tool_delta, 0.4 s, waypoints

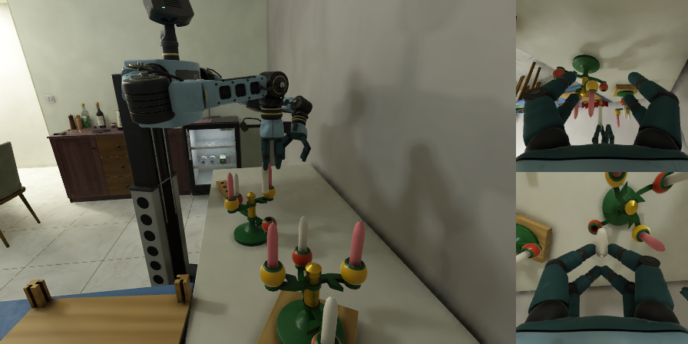R 35 239 706, -1 100 0, -3 0 100, 12, tips 19 -14 130, 19 14 131, -19 4 131, -19 -7 131. L 132 297 967, -22 82 -53, 92 -1 -39, 70, tips 18 43 131, 19 -43 131, -19 -43 131, -19 43 131. Base. Camera 532, -1 35 94, 100 2 0

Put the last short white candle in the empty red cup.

R491477569500499499488t500509497i500485494m500484492r500515493 L501500499501501501501t500500500i500500500m500500500r500501500 B500500500
